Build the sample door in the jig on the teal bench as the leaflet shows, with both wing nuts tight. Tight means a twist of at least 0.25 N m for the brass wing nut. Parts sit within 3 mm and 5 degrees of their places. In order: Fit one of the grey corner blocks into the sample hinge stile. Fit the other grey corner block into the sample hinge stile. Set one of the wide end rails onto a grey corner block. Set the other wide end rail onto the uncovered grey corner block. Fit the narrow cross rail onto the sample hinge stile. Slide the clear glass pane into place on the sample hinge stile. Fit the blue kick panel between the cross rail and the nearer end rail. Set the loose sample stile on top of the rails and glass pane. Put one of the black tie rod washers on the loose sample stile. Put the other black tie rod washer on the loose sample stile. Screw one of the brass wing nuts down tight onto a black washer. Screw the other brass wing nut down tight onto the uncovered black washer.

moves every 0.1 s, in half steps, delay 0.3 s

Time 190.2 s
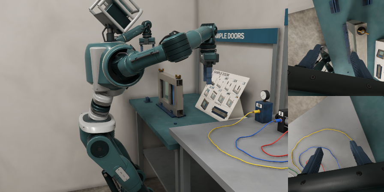C512 R567554547500600500503500600064e527511485 L505540760500600500598500480070e445517729

hold
hold
hold
hold
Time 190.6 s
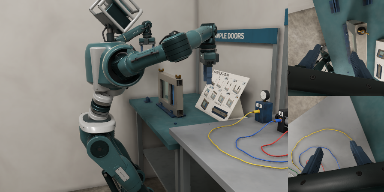C512 R567554547500600500503500600064e527511485 L505540760500600499598500480070e445517729

hold
hold
hold
hold
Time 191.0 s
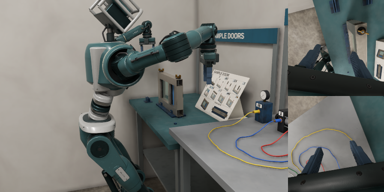C512 R567554547500600500503500600064e527511485 L505540760500600499598500480070e445517729

done
